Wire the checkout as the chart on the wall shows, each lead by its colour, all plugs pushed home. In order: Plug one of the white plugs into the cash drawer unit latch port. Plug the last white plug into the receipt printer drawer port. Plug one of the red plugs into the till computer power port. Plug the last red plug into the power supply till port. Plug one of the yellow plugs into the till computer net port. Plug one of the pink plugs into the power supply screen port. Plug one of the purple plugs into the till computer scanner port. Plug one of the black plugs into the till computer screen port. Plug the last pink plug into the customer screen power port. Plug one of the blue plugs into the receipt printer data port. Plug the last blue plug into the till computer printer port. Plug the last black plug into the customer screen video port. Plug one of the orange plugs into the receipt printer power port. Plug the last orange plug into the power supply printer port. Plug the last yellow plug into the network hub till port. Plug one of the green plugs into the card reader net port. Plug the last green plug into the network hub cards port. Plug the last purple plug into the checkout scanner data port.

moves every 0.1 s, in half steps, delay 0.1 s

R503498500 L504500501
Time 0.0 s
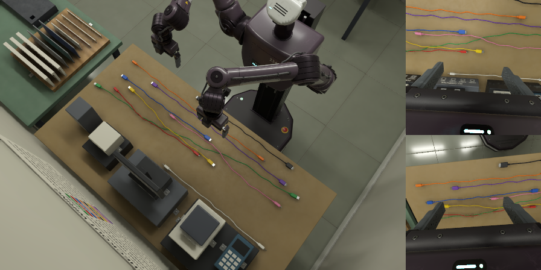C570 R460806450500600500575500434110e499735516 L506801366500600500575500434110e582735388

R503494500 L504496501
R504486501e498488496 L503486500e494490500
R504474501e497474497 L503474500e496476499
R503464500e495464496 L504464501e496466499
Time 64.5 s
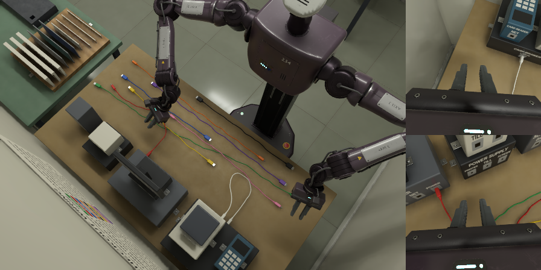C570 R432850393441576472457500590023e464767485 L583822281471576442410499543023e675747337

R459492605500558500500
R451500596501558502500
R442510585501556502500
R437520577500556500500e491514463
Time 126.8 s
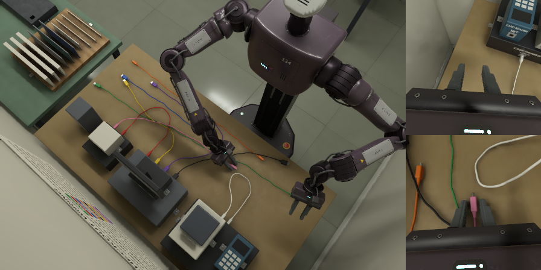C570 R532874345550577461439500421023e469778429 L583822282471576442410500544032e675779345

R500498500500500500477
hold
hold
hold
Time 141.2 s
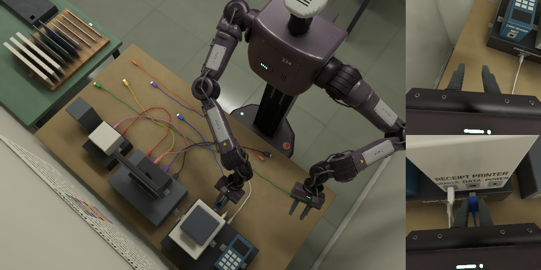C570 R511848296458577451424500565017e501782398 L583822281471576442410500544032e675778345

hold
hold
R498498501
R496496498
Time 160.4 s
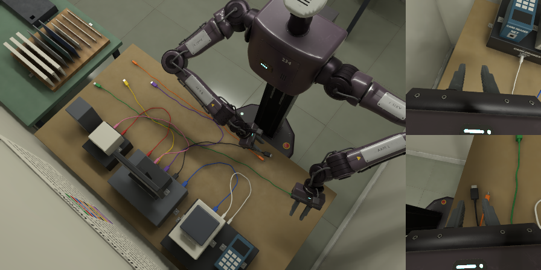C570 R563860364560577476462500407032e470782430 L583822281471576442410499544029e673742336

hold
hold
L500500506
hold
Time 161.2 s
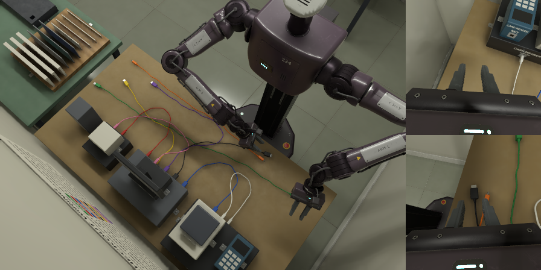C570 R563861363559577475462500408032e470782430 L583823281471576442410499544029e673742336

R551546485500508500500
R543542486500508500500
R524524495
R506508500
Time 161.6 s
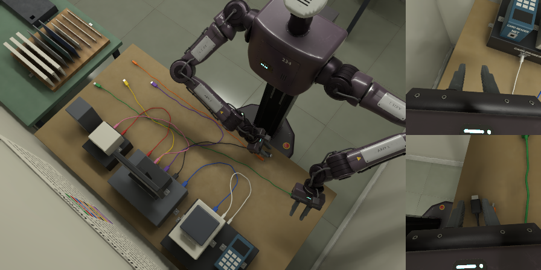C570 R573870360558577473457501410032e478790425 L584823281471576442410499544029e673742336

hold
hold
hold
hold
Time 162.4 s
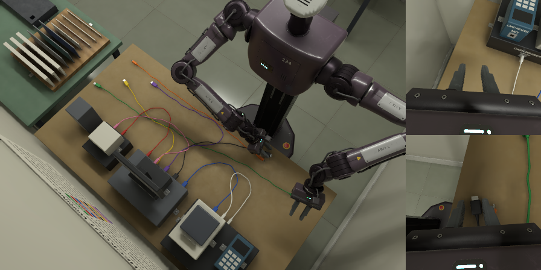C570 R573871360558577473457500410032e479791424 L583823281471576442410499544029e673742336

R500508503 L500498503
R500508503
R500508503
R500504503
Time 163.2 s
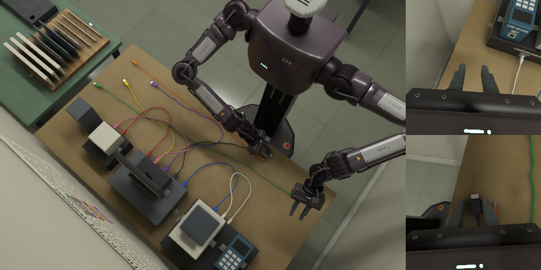C570 R574874360558577472457500410032e480792424 L583823281471576442410499544029e673742336

hold
R500500503500500500468
hold
hold
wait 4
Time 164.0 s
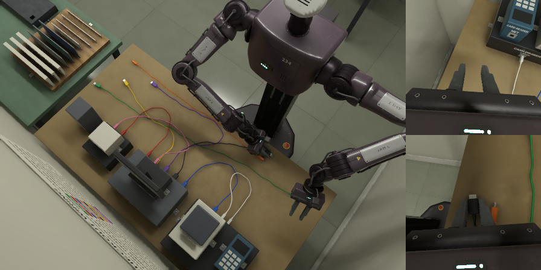C570 R573874360558577472457500410020e480792424 L583823281471576442410499544029e673742336

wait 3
R485476489500506500500
R468450475500514500500
R453426464500520500500
R443414459500524500500
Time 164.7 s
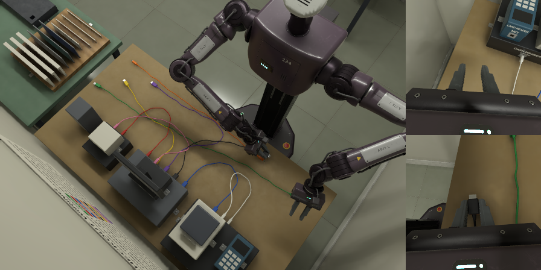C570 R569867356556577468450501413020e477790425 L583823281471576442410499544029e673742336

R429418461498534501500
R415434470498544501500
R410456483500550500500
R410476494500554500500
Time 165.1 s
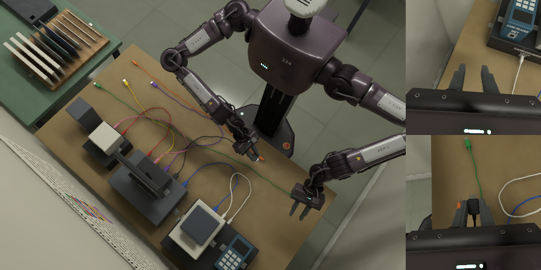C570 R552851348544577453427500431020e470782431 L583823281471576442410499544029e673742336

R411488501500556500500
R411490501498556501500
R410492504498554501500
R410492504500554500500
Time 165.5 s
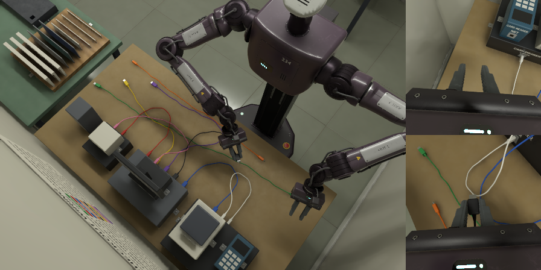C570 R532848347521577439405500468020e465781443 L583823281471576442410499544029e673742336

R409492505500556500500
R410492507500556500500
R410492510500554500500
R409490508500554503500
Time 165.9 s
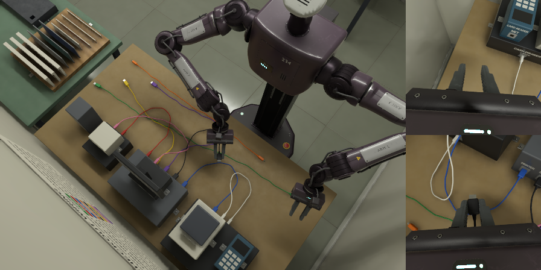C570 R511846348494577436400501510020e464781450 L583823281471576442410499544029e673742336

R402494509500556503500
R396496509500554500500
R386502504500548500500
R383508497501540502500
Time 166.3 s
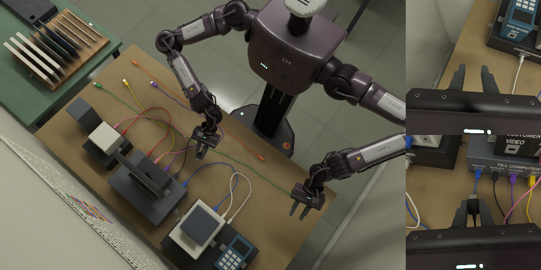C570 R489845349469577444413500549020e464782452 L583823281471576442410499544029e673742336

R388512479501530502500
R399512461500520500500
R429510459
R460506466
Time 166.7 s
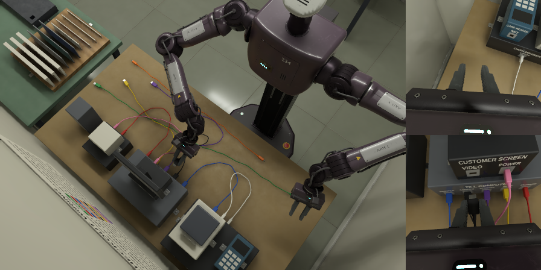C570 R465849342458577452425499566020e465782449 L583823281471576442410499544029e673742336

R484500482
R499498498498500501500
hold
hold
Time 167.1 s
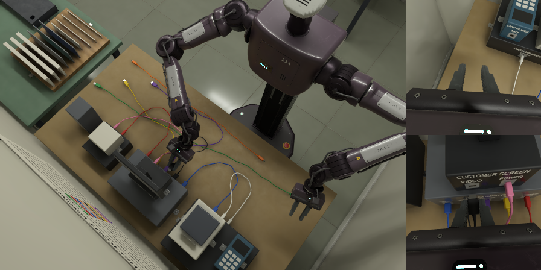C570 R462849338457577452425499566020e465782446 L583823281471576442410499544029e673742336

hold
hold
R497498500
R496498498
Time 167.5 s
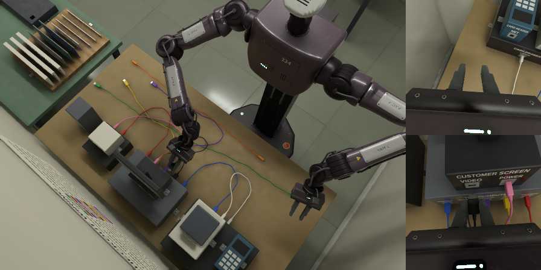C570 R462849338458577452425499566020e465782446 L583823281471576442410499544029e673742336

R495496497
R493498495
R492498494
R493498495
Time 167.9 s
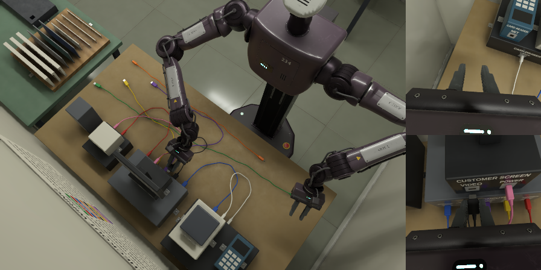C570 R460849337458577452425499566020e465782445 L583823281471576442410499544029e673742336

R493498495
R493498495
R493498495
R493498495
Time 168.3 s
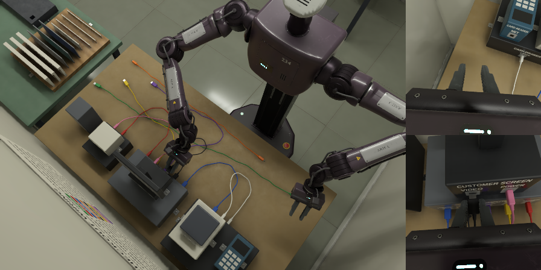C570 R459849335458577452425499566020e466782443 L583823281471576442410499544029e673742336

R493498495
R492498494
R491498492
R488498489
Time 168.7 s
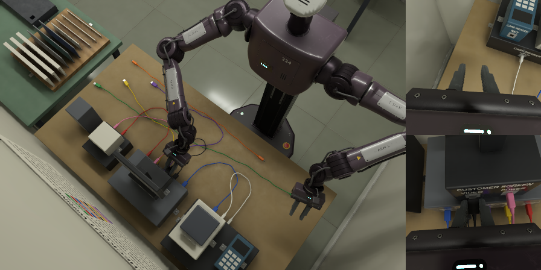C570 R458849334458577452424499565020e466782442 L583823281471576442410499544029e673742336

R487498488
R485498486
R483498483
R485498486
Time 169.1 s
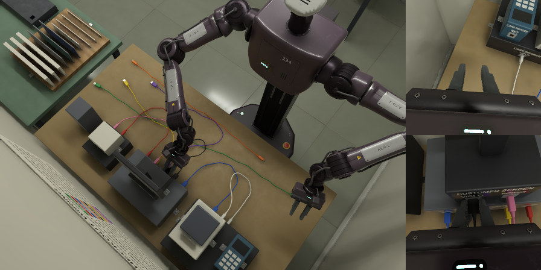C570 R457849333458578453424499565020e466782441 L583823281471576442410499544029e673742336

R498498501497500500500
hold
hold
hold
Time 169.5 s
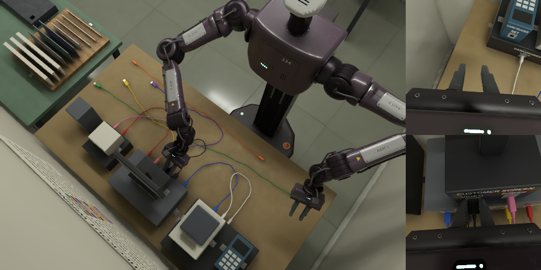C570 R457849333458577453424499565020e466782441 L583823281471576442410499544029e673743336

hold
hold
R500498503500500500500
hold
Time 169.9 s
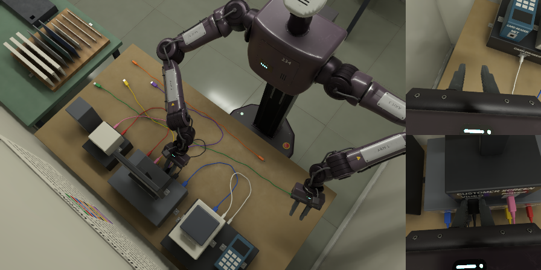C570 R457849333458577452424499565020e466782441 L583823281471576442410499544029e673742336

hold
hold
R500498503500500500512
hold
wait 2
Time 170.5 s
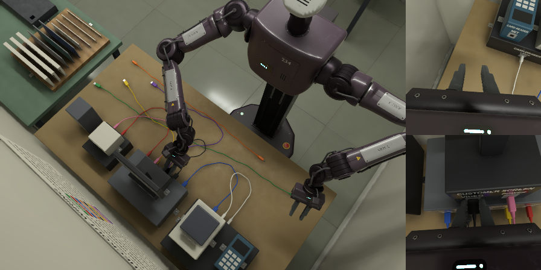C570 R457849333458578453424499565020e466782441 L583823281471576442410499544029e673742336

hold
hold
R505492509498500501500
R517470522
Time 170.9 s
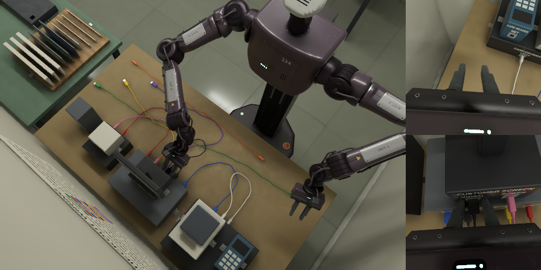C570 R457849333458578453424499565032e466782441 L583823281471576442410499544029e673742336

R536450535497496500500
R566446545499486498500
R592460550500472500500
R608492538500456500500
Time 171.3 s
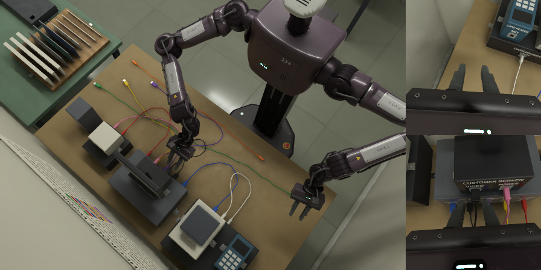C570 R466840340461577450421500562032e464780447 L583823281471576442410499544029e673742336

R617518528500446500491
R620530522500442500500
R620532522500440500500
R620532525499440498500
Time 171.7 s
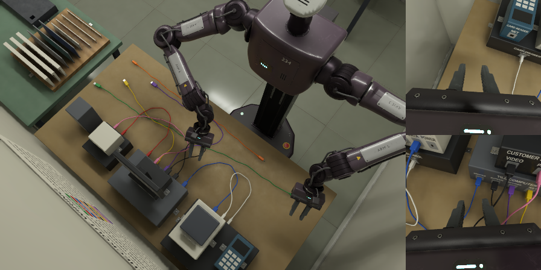C570 R491842346482577439404499528032e463780456 L583823281471576442410499544029e673742336

R622532526499440498500
R622532526499440498500
R622532526499440498500
R620532528499442498500
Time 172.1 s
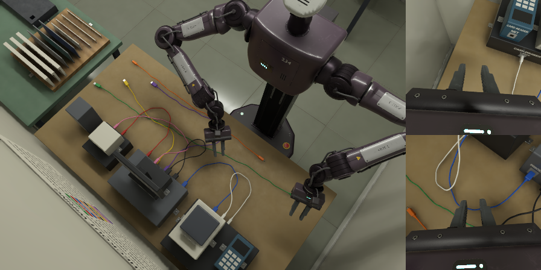C570 R517849352511576437402500482023e464782457 L583823281471576442410499544029e673742336

R620532531499442498500
R618532532500442500500
R607528531500446500500
R579520524502458499500
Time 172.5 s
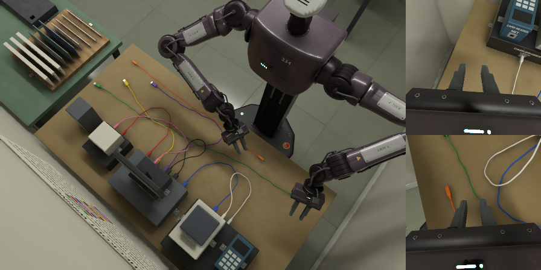C570 R544857358538576447419500441023e467787449 L583823281471576442410499544029e673742336

R549512516500474497500
R521504508499488498500
hold
R498498504
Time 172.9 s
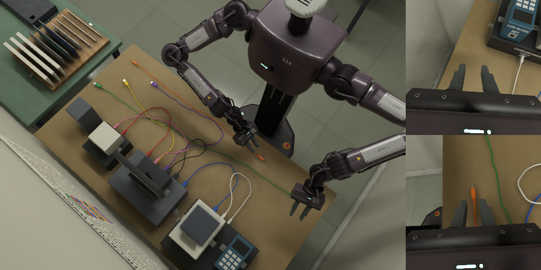C570 R557860361549576457434500425023e470789443 L583823281471576442410499544029e673742336

hold
hold
hold
hold
R498498501
